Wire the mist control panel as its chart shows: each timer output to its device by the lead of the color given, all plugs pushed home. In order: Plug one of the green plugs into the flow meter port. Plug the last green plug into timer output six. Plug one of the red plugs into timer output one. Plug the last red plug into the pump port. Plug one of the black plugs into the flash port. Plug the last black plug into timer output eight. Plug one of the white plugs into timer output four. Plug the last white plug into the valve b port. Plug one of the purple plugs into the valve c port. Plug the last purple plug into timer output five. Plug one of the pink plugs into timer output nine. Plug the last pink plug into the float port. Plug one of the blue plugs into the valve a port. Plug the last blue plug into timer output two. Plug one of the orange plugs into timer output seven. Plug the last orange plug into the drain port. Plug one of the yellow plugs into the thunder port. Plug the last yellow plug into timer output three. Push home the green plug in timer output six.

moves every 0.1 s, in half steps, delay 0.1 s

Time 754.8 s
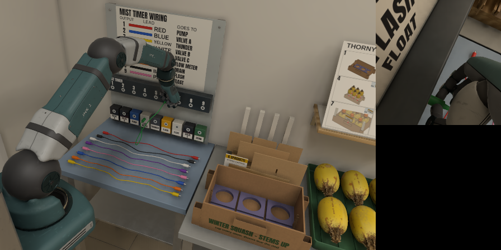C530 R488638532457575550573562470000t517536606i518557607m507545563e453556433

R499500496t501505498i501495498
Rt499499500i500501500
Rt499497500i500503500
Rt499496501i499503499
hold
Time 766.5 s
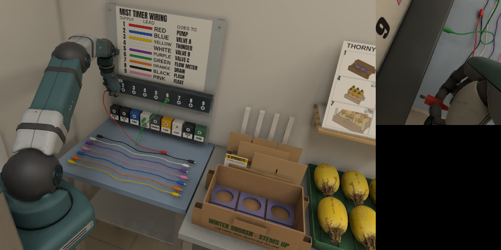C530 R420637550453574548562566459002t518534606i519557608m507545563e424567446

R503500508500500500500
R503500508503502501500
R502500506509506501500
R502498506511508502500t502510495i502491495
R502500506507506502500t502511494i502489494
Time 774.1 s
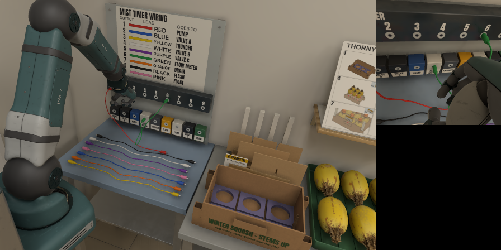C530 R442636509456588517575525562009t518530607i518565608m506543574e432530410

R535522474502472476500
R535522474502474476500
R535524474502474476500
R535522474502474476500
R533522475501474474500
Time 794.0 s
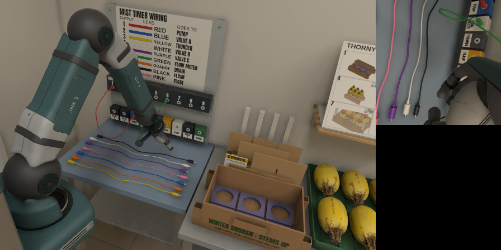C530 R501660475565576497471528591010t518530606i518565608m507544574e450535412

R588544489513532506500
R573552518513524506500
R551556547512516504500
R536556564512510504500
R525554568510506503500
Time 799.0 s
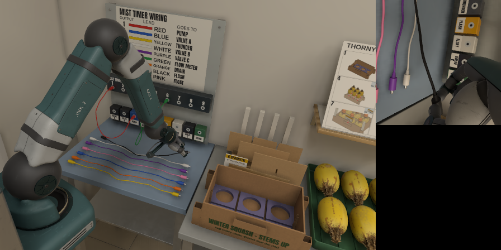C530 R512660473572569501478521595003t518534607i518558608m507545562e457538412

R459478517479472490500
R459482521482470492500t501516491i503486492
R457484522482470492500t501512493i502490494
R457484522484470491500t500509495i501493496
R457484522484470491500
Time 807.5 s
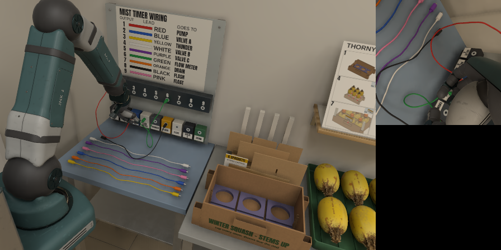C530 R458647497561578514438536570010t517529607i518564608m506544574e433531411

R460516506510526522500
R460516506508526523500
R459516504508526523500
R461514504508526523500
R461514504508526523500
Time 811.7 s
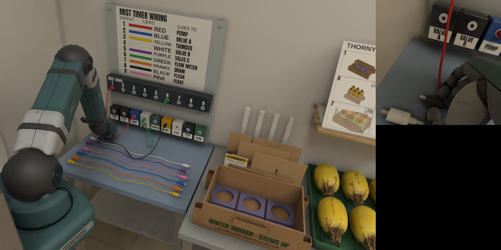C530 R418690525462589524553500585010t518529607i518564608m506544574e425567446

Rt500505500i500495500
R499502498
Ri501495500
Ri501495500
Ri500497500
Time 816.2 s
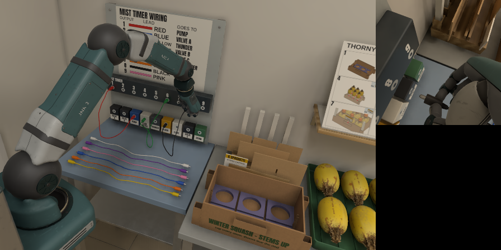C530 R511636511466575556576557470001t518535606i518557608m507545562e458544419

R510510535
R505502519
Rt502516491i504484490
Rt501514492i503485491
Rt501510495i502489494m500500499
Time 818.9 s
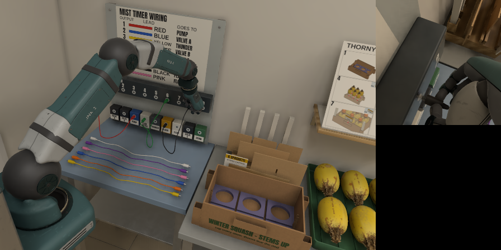C530 R514637521465574557577557471001t517535606i518557608m507545563e462554427

R504500516500498500500
R504500518
R505500519
hold
hold
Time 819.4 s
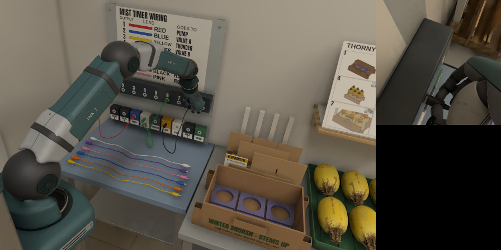C530 R515638523465575557577557472001t516535606i518557608m507545563e463556428

hold
hold
R499498504
R497498499t504513493i503486492
R499500496t501505498i501495498
Rt499499500i500501500
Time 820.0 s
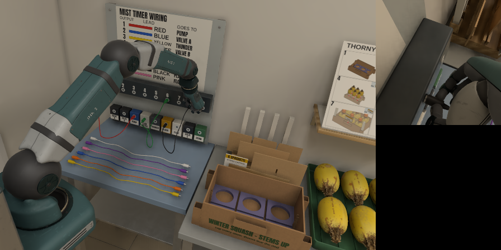C530 R514638523465575557577557472001t517535606i518557608m507545563e462555428

Rt499496501i500503500
R498500501t499496501i500504500
hold
Rt500500499
Ri499502500m500499504
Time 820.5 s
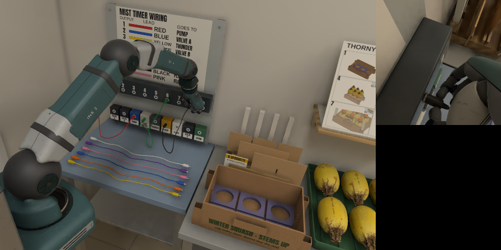C530 R514637523465575557577557472008t516531607i518562609m507545563e462555428

R501498497t501501499m500498507
R501494485500502500500t501500500i500501499m500498507
R500486470i500500499m500500506
R498470458499500498500m500501505
R494458449501496496500
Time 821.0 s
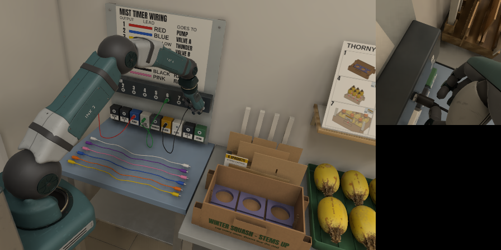C530 R514635518466575557577557471007t517531606i518563608m507543572e461552425

R484448438500492494500
R473444427500488494500
R453454430499482492500
R432474442497476492500t501498500i500501500
R418504468497472492500
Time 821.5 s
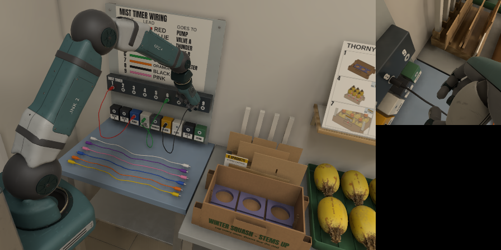C530 R506623500465577554583552481007t517531606i518563608m507544574e453535410

R410530492497470492500t500499500
R406544504498470494500
R405546507500472494500
R403546508501472496500
R403544508501470496500
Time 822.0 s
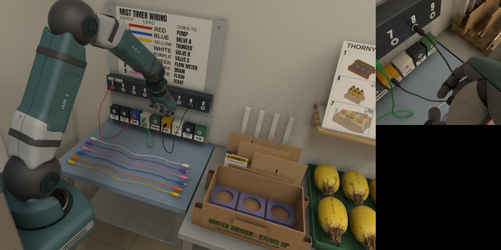C530 R481632498457580542589546504009t517530606i518564608m507544574e444530405

R403544510500470494500
R403544508501470496500
R403546508501470496500
R403546508502470495500
R403544508502468495500
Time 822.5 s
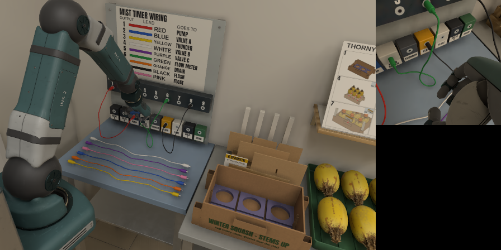C530 R452646500451582528586540533009t517530606i518564608m507544574e436531411

R403544508502468493500
R403546508502468495500
R401546508502468495500
R401544508502468495500
R401544508502468495500
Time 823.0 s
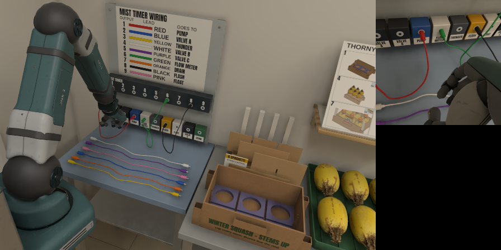C530 R426659501449585514574534558009t517530606i518564608m507544574e429536420

R401544508504468494500
R406548511504468494500
R422556526506470494500
R444560546505472492500
R475560560505478492500
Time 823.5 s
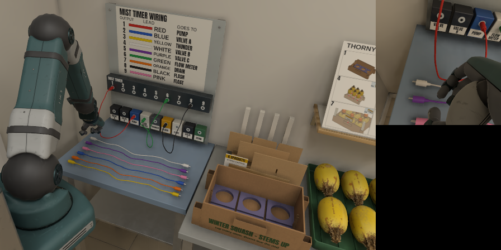C530 R405673507453588502556527579009t517530606i518564608m507544574e420547432

R502554563507484491500
R511540549506490494500
R512526534505494496500
R509512518
hold
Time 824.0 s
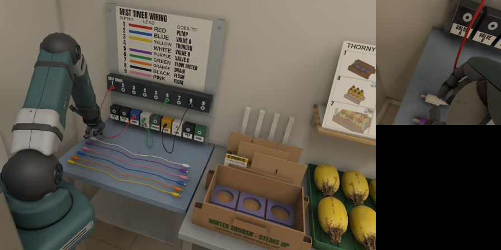C530 R406683518459591501549521584009t517530606i518564608m507544574e419557440

hold
R502498499500500500500
hold
R503500501
R505510509
R508520516500502500500
R505526515
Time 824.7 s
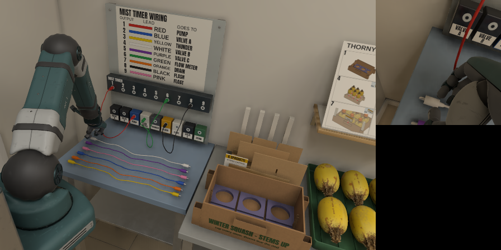C530 R407684520459591502549521584009t517530606i518564608m507544574e420560442

R503526509
R505518507503504501500
R505510507504506505500
R505504509508506504500
R505502509511502500500
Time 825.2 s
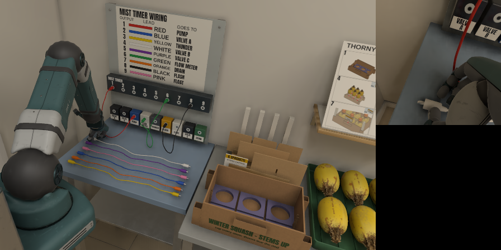C530 R408689522457590504552520583009t517530606i518564608m507544574e420564444

R503502508513498500500
R502502506512496498500
R501502504512496498500
R501502504512496498500
R501502504512496498500
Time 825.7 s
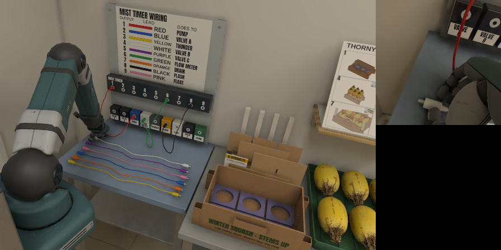C530 R408690525458590514550510586009t517530606i518564608m507544574e421566445

R501502504509496497500
R501502504509496497500
R501502502510498498500
R500502500506498500500
hold
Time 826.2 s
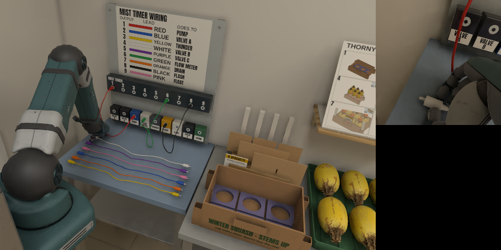C530 R409690526460589522548500588009t517530606i518564608m507544574e421567446

R500500500500500500500
Rt500505500i500495500
hold
Ri501495500
Ri501495500
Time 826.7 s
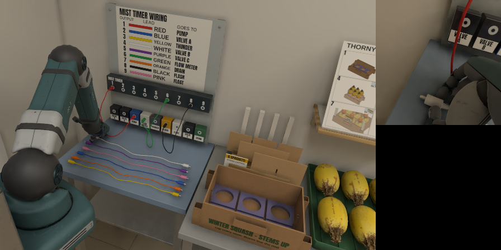C530 R409690526460589522548500588004t518534606i518560608m507544574e421567446

Rt500501499i500497499
Rt501509495i502490494m500500497
Rt502516491i503485490
Rt501511494i502489494m500500497
Rt501507497i501492497m500500497
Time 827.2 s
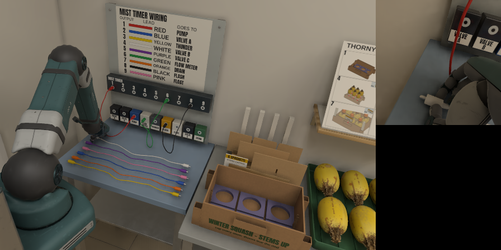C530 R409690526460589522548500588001t518535606i519557607m507544571e421567446

Rm500500497
Rt501508496m500500497
Rm500500497
hold
R499498498m500500497
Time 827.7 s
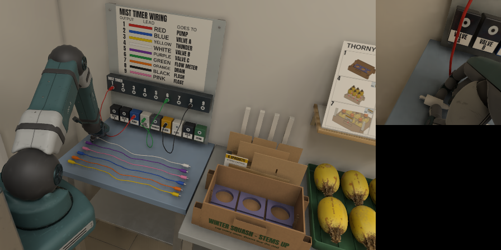C530 R409690526460589522548500588001t518534606i519557608m507544567e421567446

R498488488499502503500
R494472477498504505500
R488452460496506508500m500501498
R483438449495506508500
R481432441493508511500t501509495i502491495
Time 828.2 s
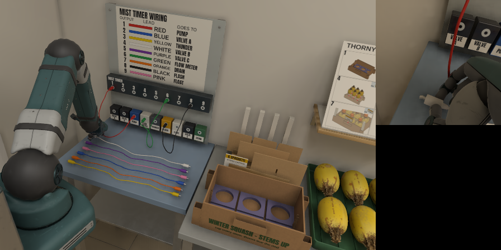C530 R407682519457588521551504586002t518534606i519557608m507545563e420556440

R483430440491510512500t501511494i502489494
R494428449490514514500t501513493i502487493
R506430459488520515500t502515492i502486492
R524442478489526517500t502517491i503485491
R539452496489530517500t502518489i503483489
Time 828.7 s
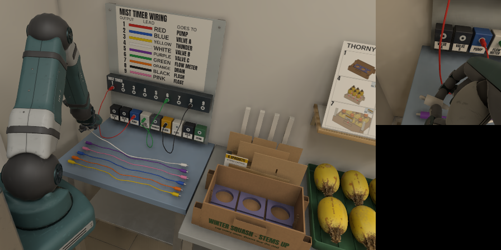C530 R405665507450584521559516579001t517535606i519557608m507545563e420542427

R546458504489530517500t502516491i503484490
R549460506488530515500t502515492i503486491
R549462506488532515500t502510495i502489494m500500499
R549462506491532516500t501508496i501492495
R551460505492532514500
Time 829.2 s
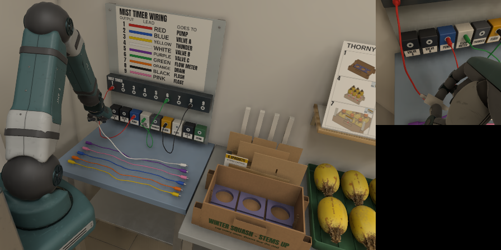C530 R418652507444577530577535554001t518535606i520557608m507545562e426534417

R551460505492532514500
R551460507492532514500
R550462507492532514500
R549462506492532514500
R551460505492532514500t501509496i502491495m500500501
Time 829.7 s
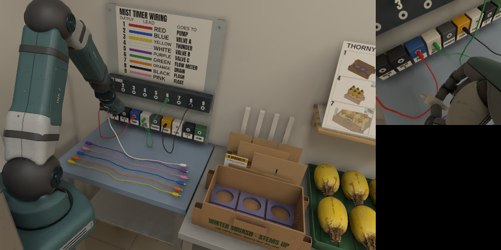C530 R430642509444572541583548529001t518535606i518557608m507545562e429531412

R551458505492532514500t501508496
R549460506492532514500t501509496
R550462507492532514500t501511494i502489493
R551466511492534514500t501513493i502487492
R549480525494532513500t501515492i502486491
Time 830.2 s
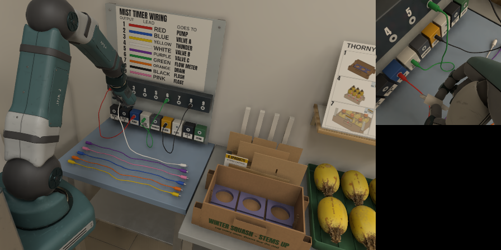C530 R445629512450568554579561496001t518535606i519557608m507545563e432530409

R549498540493530511500t502516491i502484490
R541524555495524508500t502518489i502483488
R535542566496518508500
R528544566498514505500
R522538560499508503500
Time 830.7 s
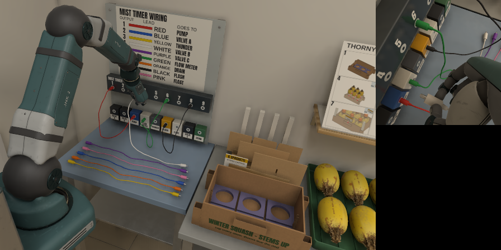C530 R455633524457567560570567476001t517535606i519557608m507545563e437538420

R516522545501504502500
R512508534
R507502519t503516491i503484490
Rt502514492i502486491
Rt502512493i502487492m500500499
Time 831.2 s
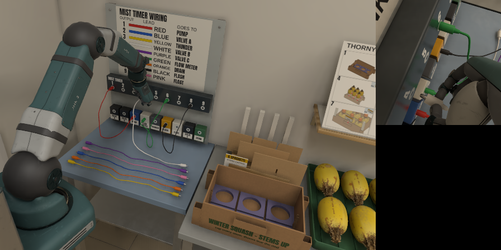C530 R459638535459567562568568472001t518535606i518557608m507545563e440547430

Rt501508496i502491495
hold
R500500500500500500500
R501498502494496500500
R502496506485490501500
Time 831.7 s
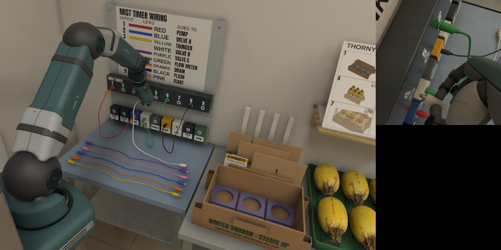C530 R459638535458567561568567472001t518535606i519557608m507545562e440548431

R505496507481488501500
R505496507484488502500
R503498508490492502500
R501500508
R501500508
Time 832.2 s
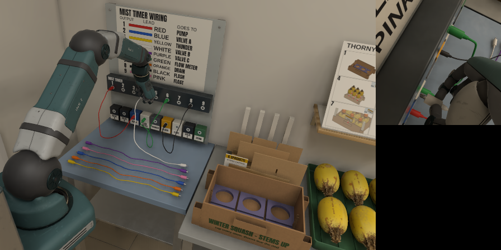C530 R460638537453574548571564470001t518535606i519557608m507545562e441554436

R503498508
R503500508502502499500
R503500508506504500500m500500501
Rt502511495i502489493
Rt503513494i502487492
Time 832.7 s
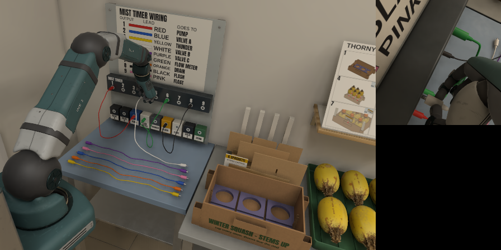C530 R460638538454573550570564470001t517535606i519557608m507545562e441554436

Rt503514492i501485490
Rt503516491i500483488
Rt504518490i503482488
Ri504483488
R503500501
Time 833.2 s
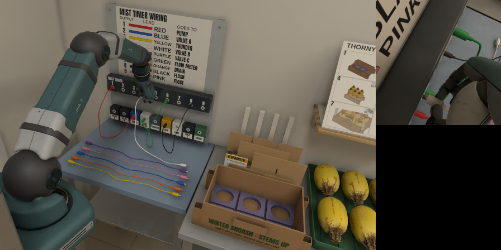C530 R460637539454573551570565470001t516535606i518557608m507545563e441554436

hold
R501500504
R503500508
R504500511
R505500513
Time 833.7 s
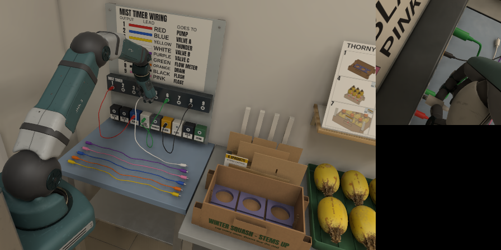C530 R461637539454573551570565470001t516535606i518557608m507545563e441555436

R505498515
R506500517
R504500518
R502500512
hold
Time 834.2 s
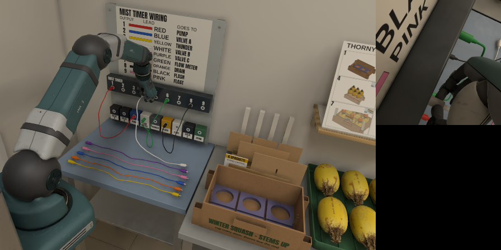C530 R461637541454573551570565470001t515535606i518557608m507545563e442556438

hold
hold
hold
R501498502
R499498498t504513493i503486491
R499498498t501505498i501495497
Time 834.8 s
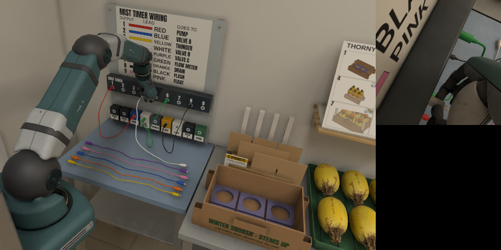C530 R461637541454573551570565470001t516535606i518557608m507545563e442556437

R499498498t499499500i500501500
Rt499497500i499503500
Rt499496500i499504500
hold
Rt500499500
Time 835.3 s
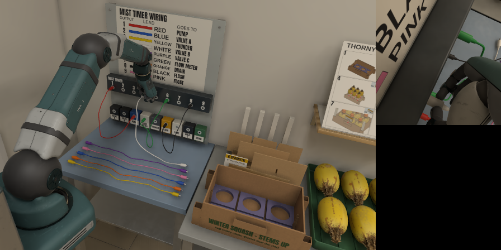C530 R461637540454573551570565470007t515532606i518561608m507545563e442555437

Rt501500500i500502499m500499505
R501500497t502500500i500501499m500499506
R501494485500502500500m500500506
R500484472m500500506
R500470460502498499500t501500500m499499505
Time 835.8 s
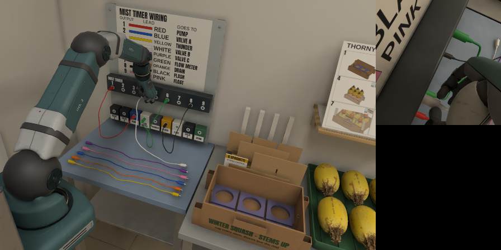C530 R461636538455573551570565470008t517531606i518563608m507544569e441554436

R496460448501492497500
R487448436501484496500m500500502
R482442426500478494500
R485448424501472491500
R494464430502468489500t500499500i500501500
